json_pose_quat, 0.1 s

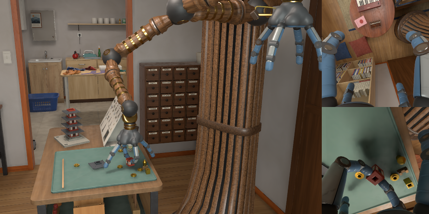R 488 -181 37, 0 0 -100, 25 97 0, 26, tips 0 -23 162, 132 0 168, 0 23 161, -133 0 168. L 473 564 607, 0 0 -100, 0 -100 0, 195, tips 0 110 179, 110 0 179, 0 -110 179, -110 0 179. Base. Camera 1467 983 721, -69 -67 -25, -70 72 1
{"right": {"position": [0.488, -0.181, 0.037], "rotation": [0.001, 0.126, 0.992, -0.001], "gripper": 0.026, "thumb": [0.000, -0.023, 0.162], "index": [0.132, 0.000, 0.168], "middle": [0.000, 0.023, 0.161], "ring": [-0.133, 0.000, 0.168]}, "left": {"position": [0.473, 0.564, 0.607], "rotation": [0.000, 1.000, 0.000, 0.000], "gripper": 0.195, "thumb": [0.000, 0.110, 0.179], "index": [0.110, 0.000, 0.179], "middle": [0.000, -0.110, 0.179], "ring": [-0.110, 0.000, 0.179]}, "base": [0.000, 0.000, 0.000]}

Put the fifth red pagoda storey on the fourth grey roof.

{"right": {"position": [0.487, -0.181, 0.058], "gripper": 0.012, "thumb": [0.000, -0.015, 0.157], "index": [0.125, 0.000, 0.172], "middle": [0.000, 0.012, 0.154], "ring": [-0.125, 0.000, 0.172]}}
